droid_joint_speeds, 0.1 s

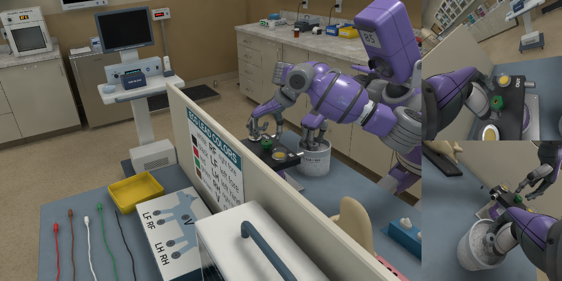R joints 140 31 -79 127 -105 95 -98, 442 -13 97, 1 -3 -100, 98 21 0, 21, tips 16 29 125, 24 65 125, 7 64 125, -10 43 56. L joints 139 18 -72 65 93 -79 2, 625 -7 186, 0 0 -100, -67 74 1, 49, tips 15 -15 125, 23 -79 125, 6 -79 125, -10 -40 66. Torso joints 301. Base. Camera 1083 816 679, -28 -84 -47, -93 36 -10

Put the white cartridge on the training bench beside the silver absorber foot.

[0.00, 0.01, 0.00, 0.00, 0.00, 0.00, 0.00, 0.94, 0.000, 0.000, 0.000, 0.000, 0.000, 0.000, 0.000, 0.000, 0.000, 0.000, 0.000, 0.000, 0.00, -0.01, 0.00, -0.01, 0.00, 0.00, 0.00, 0.49, 0.000, 0.000, 0.000, 0.000, 0.000, 0.000, 0.000, 0.000, 0.000, 0.000, 0.000, 0.000, 0.000, 0.000, 0.000, 0.00]
